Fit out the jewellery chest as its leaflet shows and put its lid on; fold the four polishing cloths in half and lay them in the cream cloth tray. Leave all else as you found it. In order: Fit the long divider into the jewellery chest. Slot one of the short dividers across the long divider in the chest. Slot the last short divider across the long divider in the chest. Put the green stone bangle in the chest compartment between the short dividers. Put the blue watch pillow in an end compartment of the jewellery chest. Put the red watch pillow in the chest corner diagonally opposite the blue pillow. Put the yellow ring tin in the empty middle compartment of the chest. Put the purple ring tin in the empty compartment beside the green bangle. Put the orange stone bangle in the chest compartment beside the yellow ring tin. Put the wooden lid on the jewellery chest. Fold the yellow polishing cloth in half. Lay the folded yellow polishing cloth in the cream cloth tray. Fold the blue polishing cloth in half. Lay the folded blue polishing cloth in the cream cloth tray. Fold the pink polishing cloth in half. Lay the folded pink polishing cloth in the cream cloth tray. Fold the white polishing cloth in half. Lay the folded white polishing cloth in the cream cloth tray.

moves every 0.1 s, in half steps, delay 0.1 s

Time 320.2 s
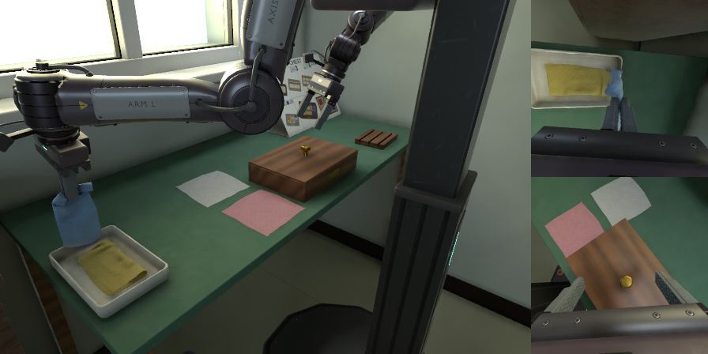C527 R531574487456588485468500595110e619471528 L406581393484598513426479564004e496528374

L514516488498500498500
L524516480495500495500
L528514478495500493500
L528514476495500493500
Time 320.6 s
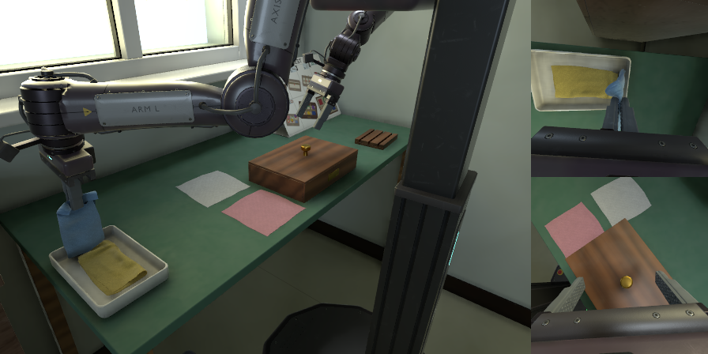C527 R531574487456588485468500595110e619471528 L409585390487599511425483564004e498528371

L528516476493500493500
L528516476493500493500
L526516478495500493500
L526518478495500493500
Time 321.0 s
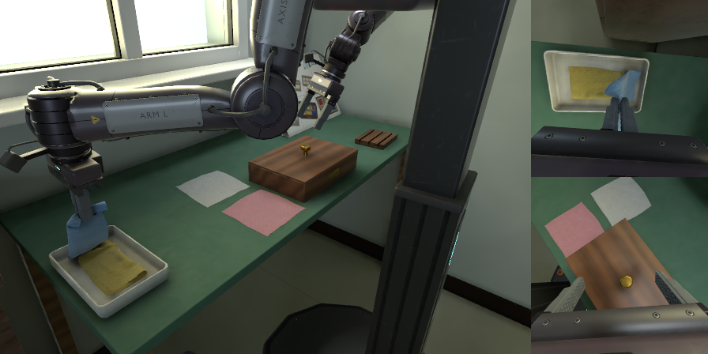C527 R531574487456588485468500595110e619471528 L415589386492599507424490565004e500529370

L526522478493500493500
L524522478493500493500
L522522479493500493500
L521526481493500493500e498498477
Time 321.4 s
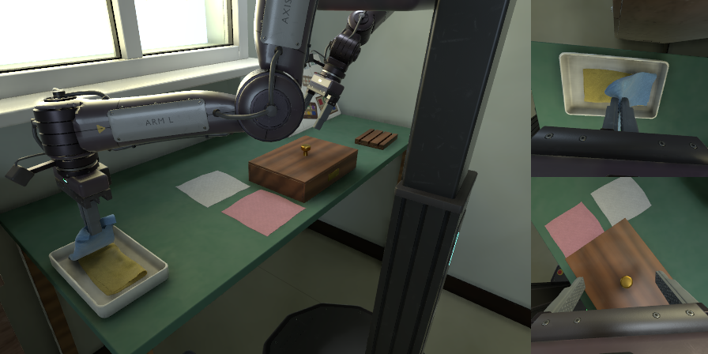C527 R531574487456588485468500595110e619471528 L421594381498600502424497565004e502529368

L521526481495500493500e496496477
L521528481495500493500
L519528485495500493500
L516530487495500493500
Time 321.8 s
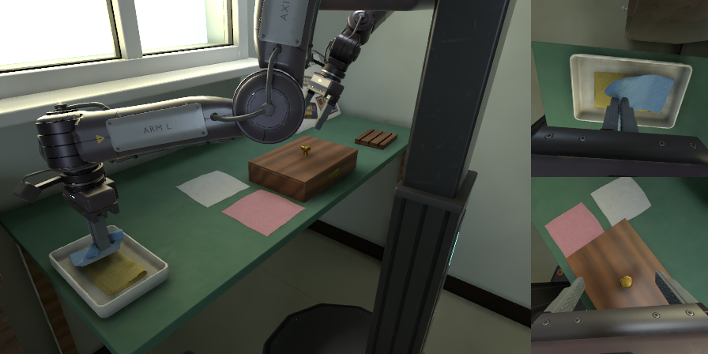C527 R531574487456588485468500595110e619471528 L425600377503600497424504565004e503528363

L514530486495500493500
L514532488493500493500
L514532488493500495500
L514530490495500495500
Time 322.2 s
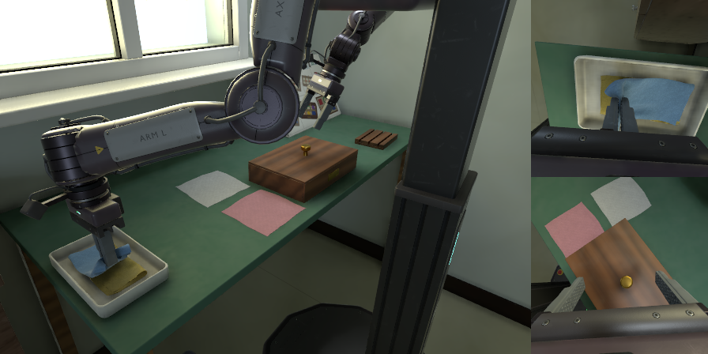C527 R531574487456588485468500595110e619471528 L428607375509599493424511565004e501527360

L509516493
L502504498
hold
hold
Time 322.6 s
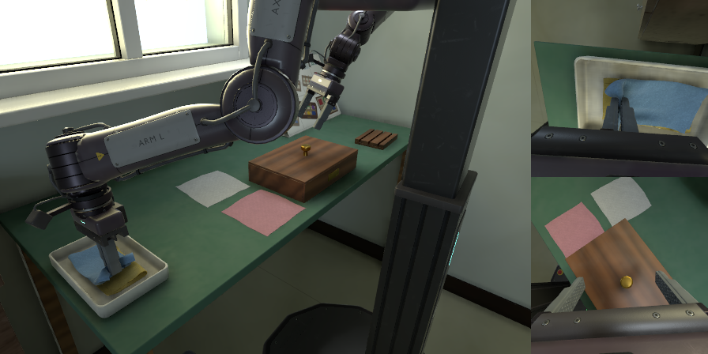C527 R531574487456588485468500595110e619471528 L429611374510599491425514564004e500527358

hold
hold
hold
L502498500
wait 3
L502498498500500500512
L505498497500500500520
hold
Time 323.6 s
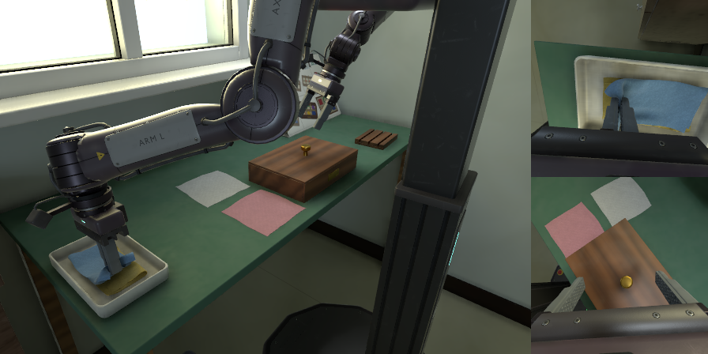C527 R531574487456588485468500595110e619471528 L429610374510599491425513564004e500527358

L505498497500500500530
L505496495
L507496493500500500522
L507492495
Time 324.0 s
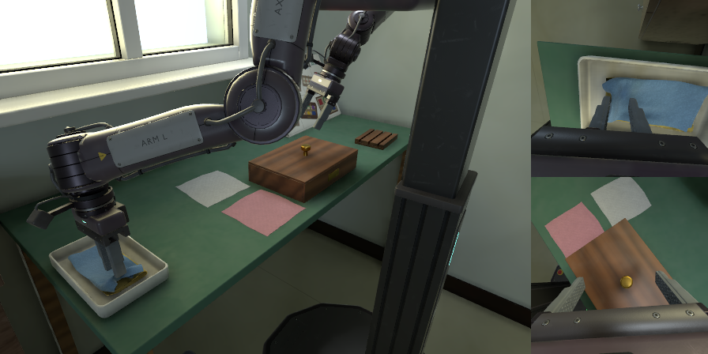C527 R531574487456588485468500595110e619471528 L430610373510599491425514564035e501527358

L507488495
L509482497502500502500
L509476497505500505500
L513468504507506507500
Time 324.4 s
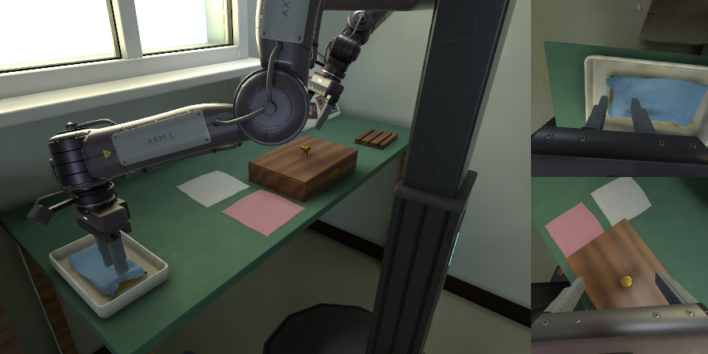C527 R531574487456588485468500595110e619471528 L432607372509599492425512565036e504527358

L516462513507512507503
L519462519505520505500
L519464519505526505500
L512478512504518503500
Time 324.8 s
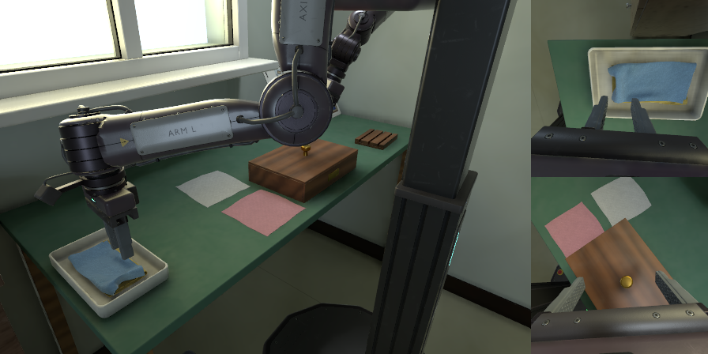C527 R531574487456588485468500595110e619471528 L435599376503600496432505573036e511529362

L506494503502506500500
hold
L501500496500500500500
L500500498
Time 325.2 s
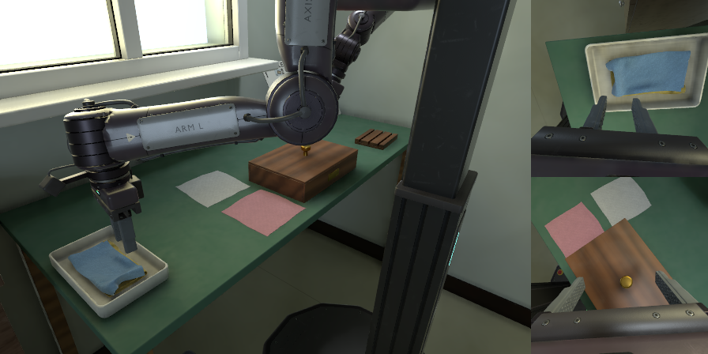C527 R531574487456588485468500595110e619472528 L436597377502600497436503577039e513529364

hold
hold
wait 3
L503500496
hold
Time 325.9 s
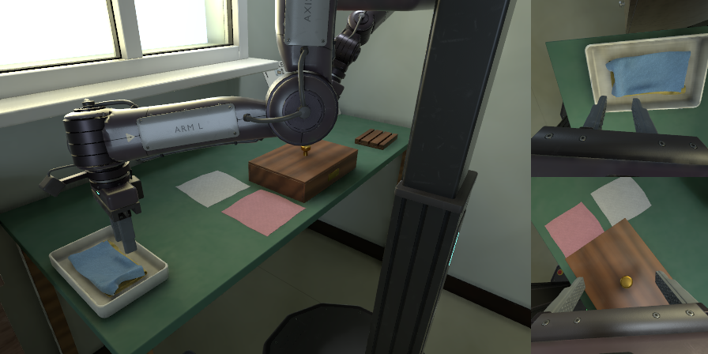C527 R531574487456588485468500595110e619471528 L436597377502600497436504577039e513529364

hold
hold
L523498522500512500500
L545498546502524500500
L554496556502530500500
